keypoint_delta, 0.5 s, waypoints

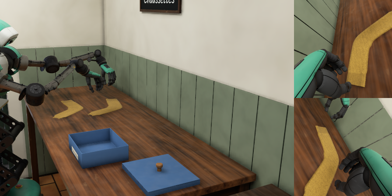R -319 509 2042, 19 98 1, 59 -12 80, 26, tips 15 26 124, 21 67 125, 4 68 125, -12 68 122, -28 70 109. L -276 536 2327, -1 100 1, -78 -1 63, 26, tips 15 -26 124, 21 -67 126, 4 -68 125, -12 -68 122, -28 -70 109. Base. Camera 661, 0 27 96, 100 -1 0

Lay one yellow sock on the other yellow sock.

R506522488454500503455511492t500500500l500500500 L501502500503501498496501504t500500500m500500500r500500500l500500500 B500500500
